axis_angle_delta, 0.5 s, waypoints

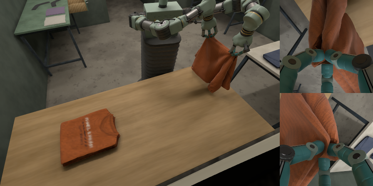R 294 298 367, -12 45 -88, -23 85 47, 4, tips 0 -12 145, 2 4 146, -13 3 143. L 519 358 366, -13 17 -98, 23 -95 -20, 2, tips 0 5 145, 6 -7 147, -12 -5 143. Base. Camera 1153 -290 893, -61 5 -79, 11 99 -2

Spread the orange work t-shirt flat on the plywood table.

right position: 0.0 -0.2 0.0; rotation: 0.87 0.49 0.04 0.1; gripper: 2.6; thumb: 0.0 2.5 -1.6; index: -3.1 -2.1 -3.3; middle: 2.8 -1.2 -2.1
left position: 0.0 -0.1 0.1; rotation: 0.96 0.01 -0.28 0.1; gripper: 2.9; thumb: 0.0 -2.5 -1.9; index: -3.3 2.3 -3.3; middle: 2.6 1.4 -2.1
base: -1.9 7.1 0.0
